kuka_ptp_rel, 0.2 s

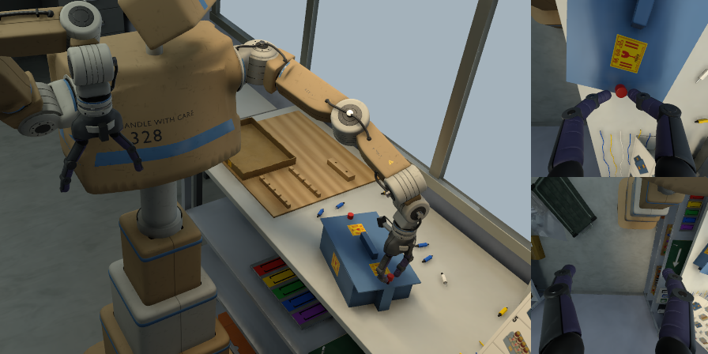R joints 154 31 -105 118 -83 56 84, 266 -222 510, 0 0 -100, 0 100 0, 126, tips 0 -74 146, 0 74 147. L joints 82 24 -122 29 -64 26 14, 493 427 124, 0 0 -100, -1 100 0, 24, tips 0 21 146, 0 -20 146. Torso joints 650. Base. Camera 1201 -495 1222, -66 46 -59, 53 84 7

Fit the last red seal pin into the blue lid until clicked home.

L: PTP_REL {A1 0.59, A2 -0.44, A3 -0.71, A4 -0.26, A5 -0.84, A6 0.49, A7 -0.27}
L: GRIP(16.3)
L: SET_thumb({thumb_x 0.0, thumb_y -5.0, thumb_z 0.1})
L: SET_index({index_x 0.0, index_y 4.6, index_z 0.0})
